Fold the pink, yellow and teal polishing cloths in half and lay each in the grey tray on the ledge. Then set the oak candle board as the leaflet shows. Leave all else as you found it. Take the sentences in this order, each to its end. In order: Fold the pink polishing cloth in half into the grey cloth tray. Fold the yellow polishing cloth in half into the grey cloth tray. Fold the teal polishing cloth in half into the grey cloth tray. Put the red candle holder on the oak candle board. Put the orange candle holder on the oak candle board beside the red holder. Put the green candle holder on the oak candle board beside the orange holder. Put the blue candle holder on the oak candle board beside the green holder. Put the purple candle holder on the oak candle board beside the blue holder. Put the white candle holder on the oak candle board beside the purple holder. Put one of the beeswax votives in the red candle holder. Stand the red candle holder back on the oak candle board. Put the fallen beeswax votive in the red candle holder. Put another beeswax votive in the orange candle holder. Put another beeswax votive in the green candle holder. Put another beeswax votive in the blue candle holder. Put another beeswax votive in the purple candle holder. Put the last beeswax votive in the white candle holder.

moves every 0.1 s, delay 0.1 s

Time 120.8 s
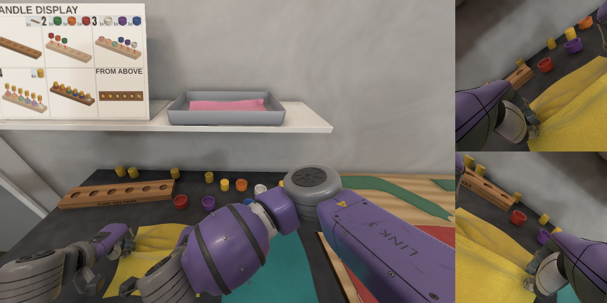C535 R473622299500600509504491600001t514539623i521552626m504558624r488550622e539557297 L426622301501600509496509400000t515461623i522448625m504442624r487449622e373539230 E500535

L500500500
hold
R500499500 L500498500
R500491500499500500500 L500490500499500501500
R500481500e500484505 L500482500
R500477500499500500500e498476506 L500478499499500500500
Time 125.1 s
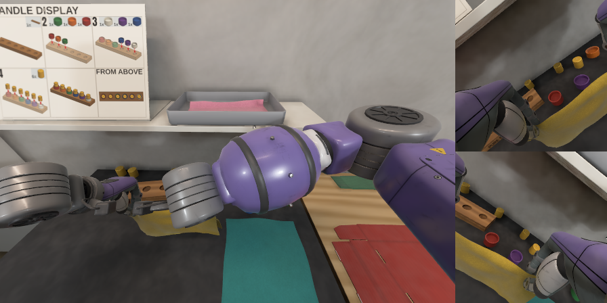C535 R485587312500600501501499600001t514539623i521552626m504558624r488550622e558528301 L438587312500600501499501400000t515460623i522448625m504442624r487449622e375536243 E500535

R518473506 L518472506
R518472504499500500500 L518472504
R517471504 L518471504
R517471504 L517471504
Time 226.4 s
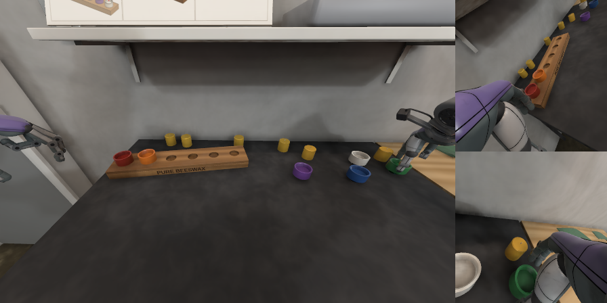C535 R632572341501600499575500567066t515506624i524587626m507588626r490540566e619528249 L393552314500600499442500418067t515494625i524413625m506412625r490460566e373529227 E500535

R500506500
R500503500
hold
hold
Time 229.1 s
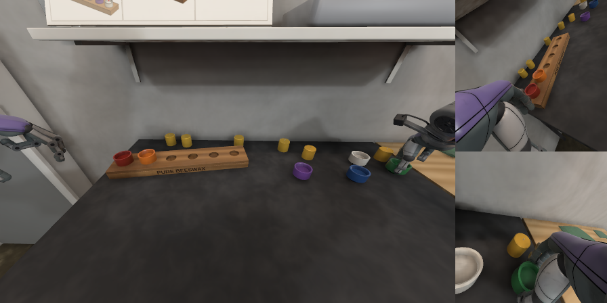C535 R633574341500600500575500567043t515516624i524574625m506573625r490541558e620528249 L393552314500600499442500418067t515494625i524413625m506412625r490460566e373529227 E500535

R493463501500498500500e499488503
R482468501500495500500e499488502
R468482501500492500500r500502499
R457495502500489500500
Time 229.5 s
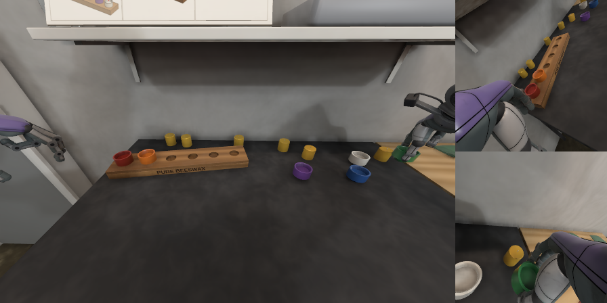C535 R629562342500600500572500569043t515516624i524574625m506573625r490542556e619525250 L393552314500600499442500418067t515494625i524413625m506412625r490460566e373529227 E500535

R454499502500488500500
R454500502500488501500
R454500502500488501500
R454501502499488500500
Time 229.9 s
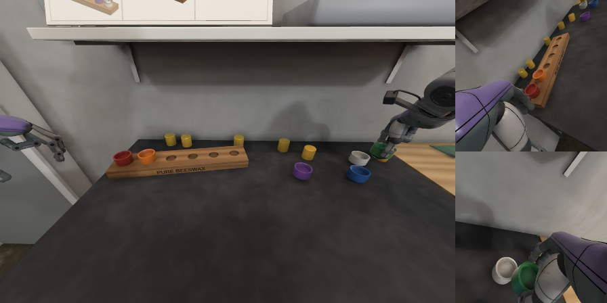C535 R610561342500600500560500580043t515516624i524574625m506573625r490544555e619524251 L393552314500600499442500418067t515494625i524413625m506412625r490460566e373529227 E500535

R453500502499488500500
R453500502500488501500e495494512
R455500502500488501500
R454500502500488500500
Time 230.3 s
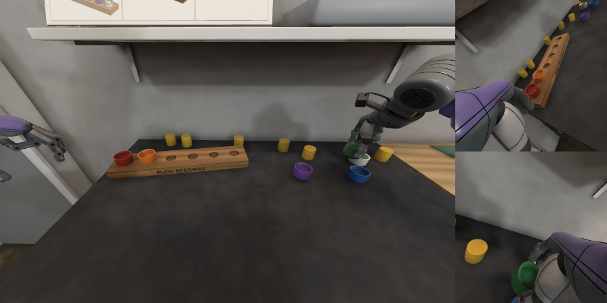C535 R588561343500600500543500590043t515516624i524574625m506573625r490544555e616523257 L393552314500600499442499418067t515494625i524413625m506412625r490460566e373529227 E500535

R453500502500488500500
R454500502500488501500
R455500502500488501500
R454500502500488500500
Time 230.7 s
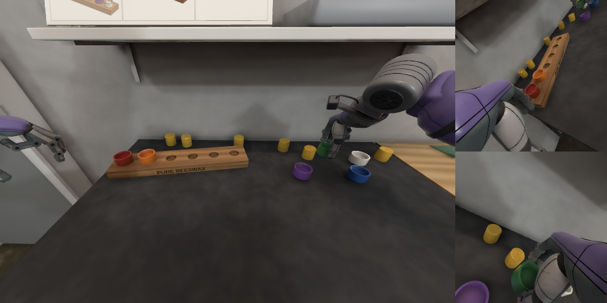C535 R571561344500600500528500596043t515516624i524574625m506573625r490544555e612522262 L393552314500600499442499418067t515494625i524413625m506412625r490460566e373529227 E500535

R453500502500488500500e484493520
R455501502500488501500
R455500502500488501500
R454500502500488500500
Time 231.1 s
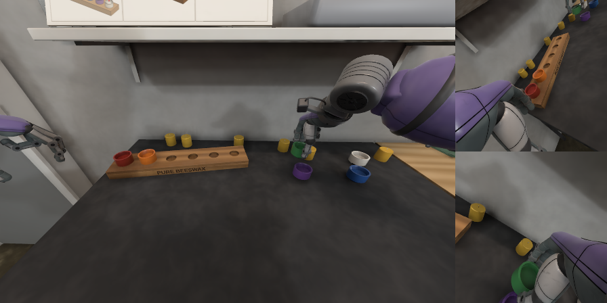C535 R551561345500600500511500599043t515516624i524574625m506573625r490544555e606520270 L393552314500600499442500418067t515494625i524413625m506412625r490460566e373529227 E500535

R454500502500488500500
R454500502500489500500
R455500503500489501500
R454500503500490501500e474497519
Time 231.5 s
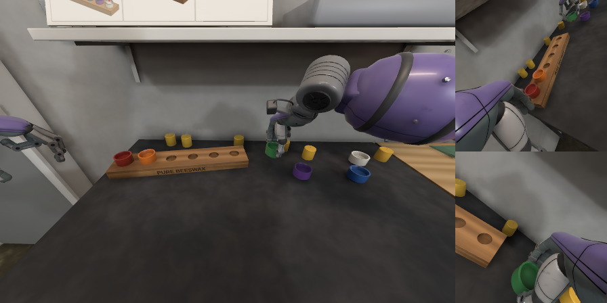C535 R532562345501600499493501600043t515516624i524574625m506573625r490544555e596520279 L393552314500600499442499418067t515494625i524413625m506412625r490460566e373529227 E500535

R455501503500490500500e472495518
R454500503501490500500
R455500503501491500500
R454501502500491500500
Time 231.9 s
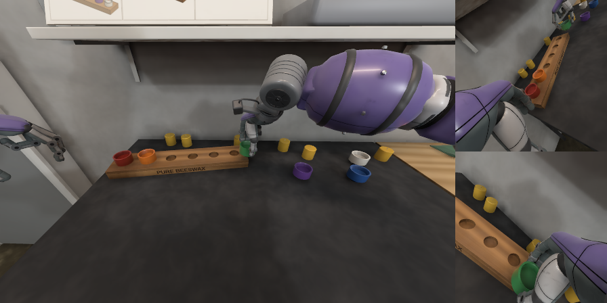C535 R512561347500600500478501598043t515516624i524574625m506573625r490544555e584518287 L393551314500600500442500418067t515494625i524413625m506412625r490460566e373529227 E500535

R453501503500490501500t500523496
R454501503500490501500
R454500503500491500500
R453500503500491500500
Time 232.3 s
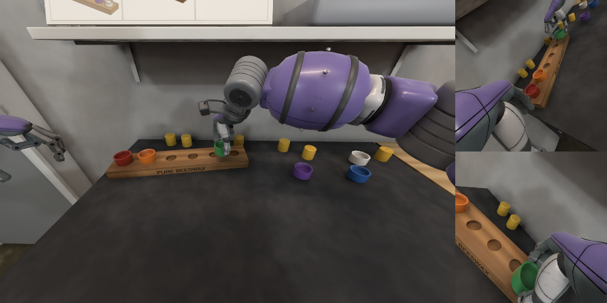C535 R492562348500600499465501594042t515516624i524574625m506573625r490544555e570519294 L393552314500600499442499418067t515494625i524413625m506412625r490460566e373529227 E500535

R455501503501491501500
R456501503501491501500
R455501502501491500500
R456503502500493500500
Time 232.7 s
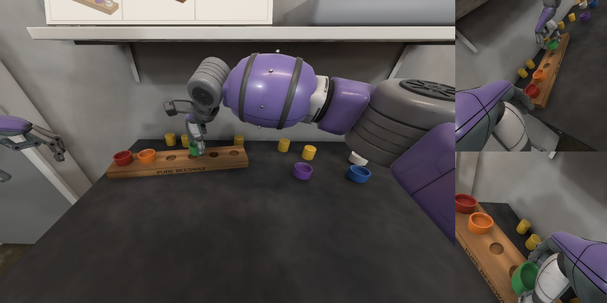C535 R470562349500600499451501587042t514516624i524574625m506573625r490544555e549520297 L393552314500600499442499418067t515494625i524413625m506412625r490460566e373529227 E500535

R459506501500495500500
R468507501
R477506500
R487503500501500501500
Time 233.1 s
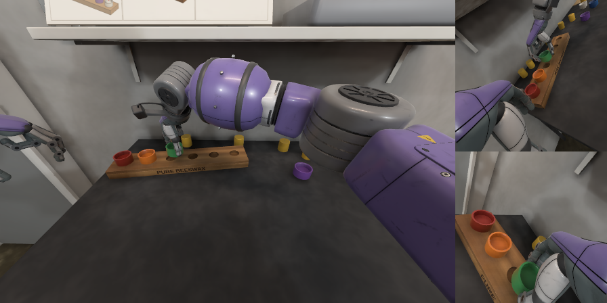C535 R456565350501600499446501584042t514516624i524574625m506573625r490544555e537522297 L393552314500600499442499418067t515494625i524413625m506412625r490460566e373529227 E500535

R495501500
hold
hold
R500501501
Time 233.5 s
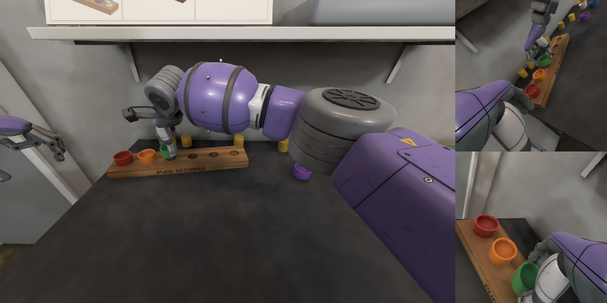C535 R452566350500600500446500584042t514516624i524574625m506573625r490544555e534522296 L393552314500600499442500418067t515494625i524413625m506412625r490460566e373529227 E500535

R500502501
R500504501t502523495i498489498
R501504500
R501504500
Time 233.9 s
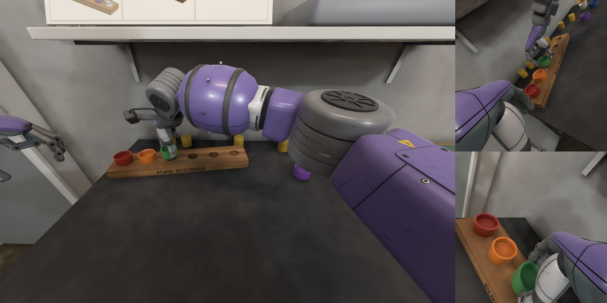C535 R452567350500600500446500584042t514516624i524574625m506573625r490544555e533523296 L393552314500600499442500418067t515494625i524413625m506412625r490460566e373529227 E500535

R500504500
R499504500
R500503500
R500503500
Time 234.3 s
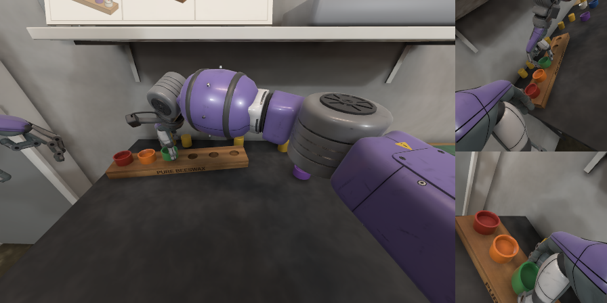C535 R452569350500600500446500584042t515516624i523574625m506573625r490544555e534524297 L393552314500600499442500418067t515494625i524413625m506412625r490460566e373529227 E500535

R500503500
R500503500
R500502500
R500501500
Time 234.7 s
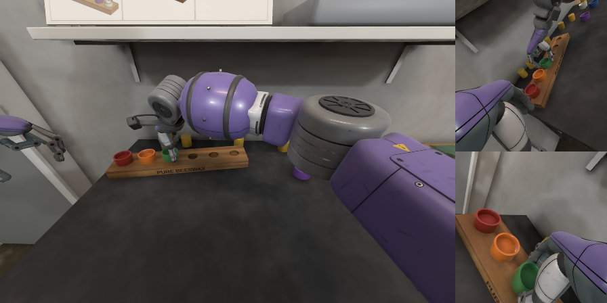C535 R452570350500600500446500584042t515516624i523574625m506573625r490544555e534524297 L393552314500600499442500418067t515494625i524413625m506412625r490460566e373529227 E500535

hold
hold
R500501500t501512498i500494499m500494498
Rt500499500i500499500m500499500
Ri500501500m500501500
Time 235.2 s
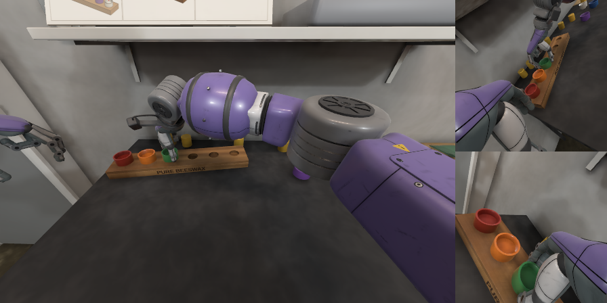C535 R452570350500600500446500584043t515516624i524574625m506573625r490544555e534525297 L393552314500600499442500418067t515494625i524413625m506412625r490460566e373529227 E500535

Rt500499500i500502500m500502500
Rt500499500i500503500m500502500
Rt500498500i500503500m500503500
Rt500493500i500508500m500509500r500498504
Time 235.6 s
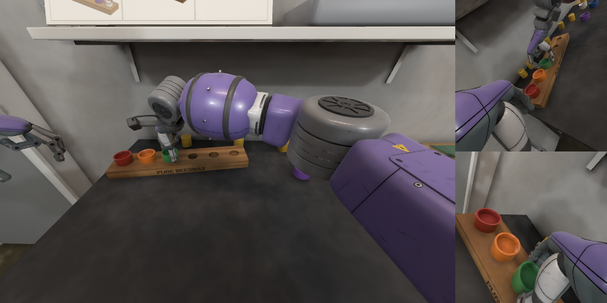C535 R452570350500600500446500584048t515514624i524577625m506576625r490544555e534525297 L393552314500600499442500418067t515494625i524413625m506412625r490460566e373529227 E500535

Rt500493500i500509500m500510500r500499505
Rm500508500r500499505
Rr500499506
hold
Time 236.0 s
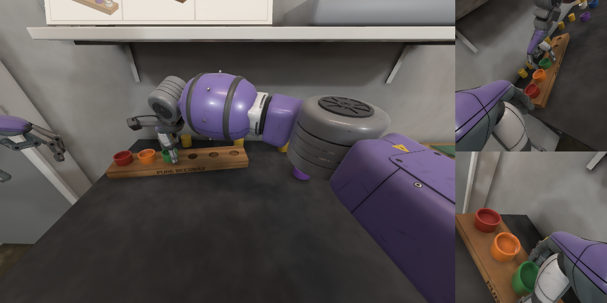C535 R452570350500600500446500584064t515507624i524586625m506586625r490542560e534525297 L393552314500600499442500418067t515494625i524413625m506412625r490460566e373529227 E500535

Rr500499504
Rr500499502
Rt500501500r500499502
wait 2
R500491500t500499500i500501500m500501500
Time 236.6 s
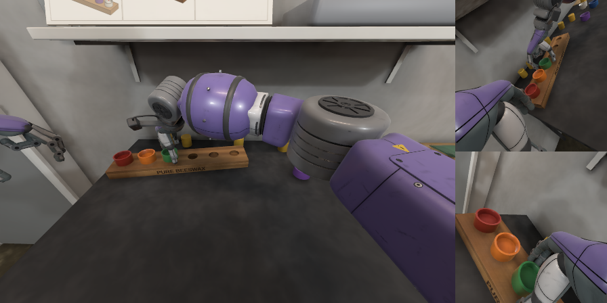C535 R452570350500600500446500584064t515507624i524586625m506586625r490540566e534525297 L393552314500600499442500418067t515494625i524413625m506412625r490460566e373529227 E500535

R502481500
R513476498500501500500
R526478496500503500500m500501500
R537487496500505500500
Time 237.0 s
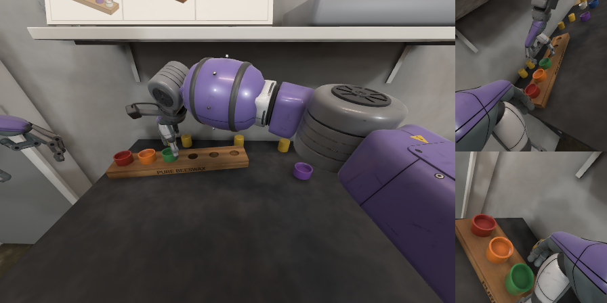C535 R456563350500600500447500585066t515506624i524587625m506587625r490540566e536521297 L393552314500600499442500418067t515494625i524413625m506412625r490460566e373529227 E500535

R542496495499505500500
R545500494499505499500
R545501494500505499500
R545501494500505500500
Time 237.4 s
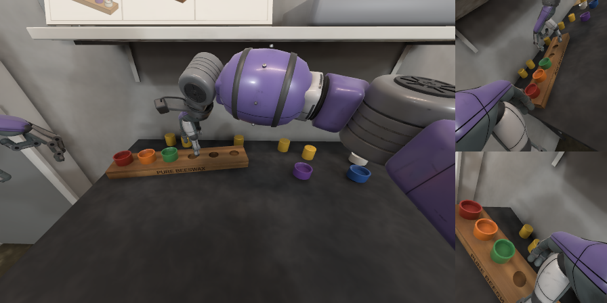C535 R474560347500600500454500589066t515506624i524587625m506588625r490540566e553519297 L393552314500600499442500418067t515494625i524413625m506412625r490460566e373529227 E500535

R545501494499505500500
R544501494499505500500e538496489
R546501494499506499500e538498487
R546500494500506499500e538501485
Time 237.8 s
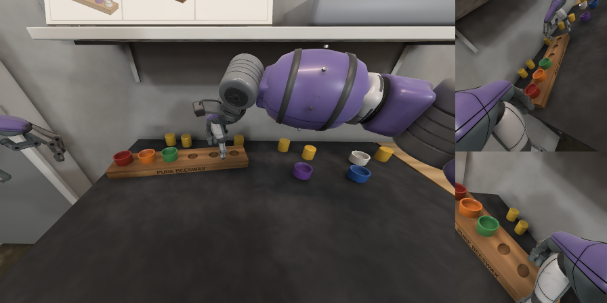C535 R493561345500600500461500592066t515506624i524587625m506588625r490540566e571518293 L393552314500600499442500418067t515494625i524413625m506412625r490460566e373529227 E500535

R545501495500505500500e535501484
R545501495499505500500
R544500494499505500500
R545500494500505500500
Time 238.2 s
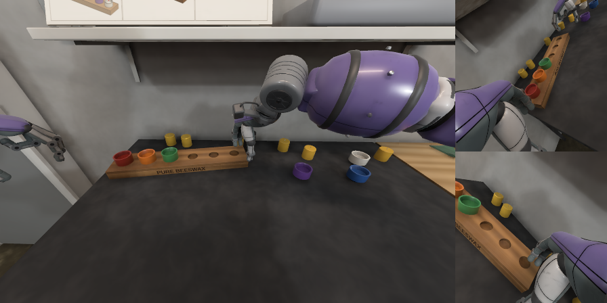C535 R513561342500600500468500595066t515506624i524587625m506588625r490540566e586519286 L393552314500600500442500418067t515494625i524413625m506412625r490460566e373529227 E500535

R545501494500505500500
R546501494499505499500
R545501494499505499500
R545500494500506500500
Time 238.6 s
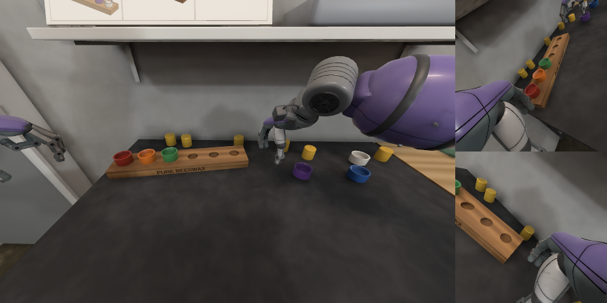C535 R532561340500600500475500597066t515506624i524587625m506588625r490540566e600521277 L393552314500600499442500418067t515494625i524413625m506412625r490460566e373529227 E500535

R545501494500506500500
R545501494500505500500e522503472
R546501494499505500500e520501472
R546500494500505499500
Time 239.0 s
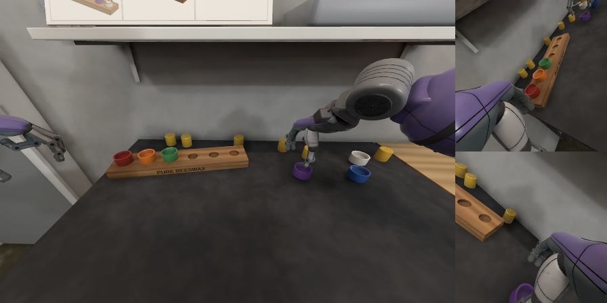C535 R553562337500600500484500599066t515506624i524587625m506588625r490540566e613523262 L393551314500600499442500418067t515494625i524413625m506412625r490460566e373529227 E500535

R546501494500506499500
R545500494500506500500
R545501495499505500500
R545501495500505500500
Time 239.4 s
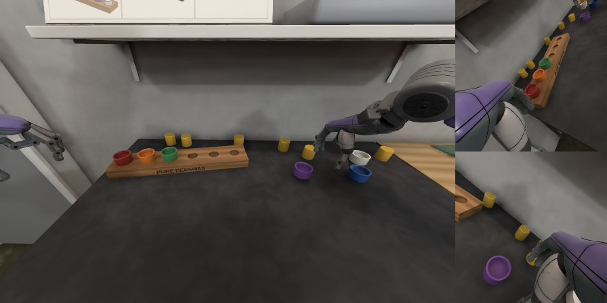C535 R571561335500600500491500600066t515506624i524587625m506588625r490540566e618525253 L393551313500600500442500418067t515494625i524413625m506412625r490460566e373529227 E500535

R544503495500505500500
R542506496500505500500
R535509498500504499500
R526509499500503499500
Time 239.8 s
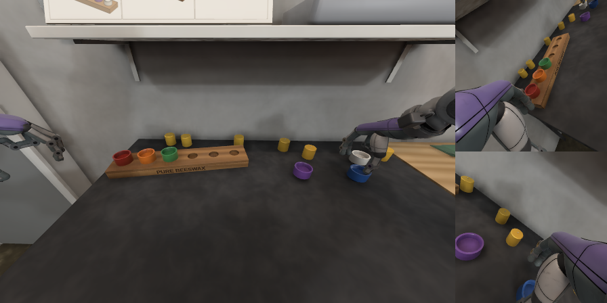C535 R589563333500600500498500600066t515506624i524587625m506588625r490540566e622527243 L393551313500600500442500418067t515494625i524413625m506412625r490460566e373529227 E500535

R517507500
R509503500500501500500
hold
hold
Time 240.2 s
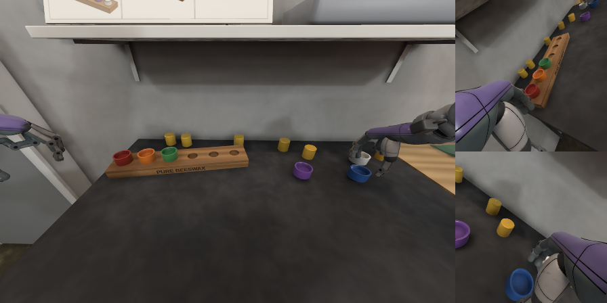C535 R595566333500600500501500600066t515506624i524587625m506588625r490540566e623528239 L393551313500600499442500418067t515494625i524413625m506412625r490460566e373529227 E500535

hold
hold
hold
R499500500
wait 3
R500503500e500497500
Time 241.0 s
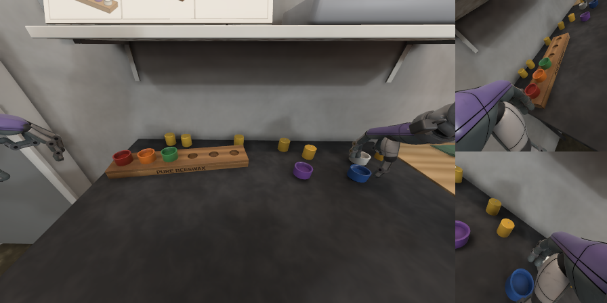C535 R595566333500600500501500600066t515506624i524587625m506588625r490540566e623528239 L393551313500600499442500418067t515494625i524413625m506412625r490460566e373529227 E500535

R500507500
R500510500
R500514500
R500514501
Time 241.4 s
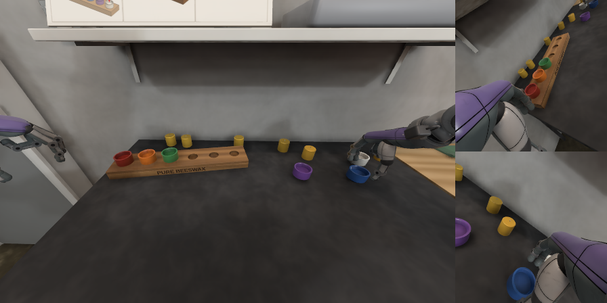C535 R595570333500600500501500600066t515506624i524587625m506588625r490540566e623529239 L393552314500600499442500418067t515494625i524413625m506412625r490460566e373529227 E500535

R500513500
R501511500
R501507500
R500503500
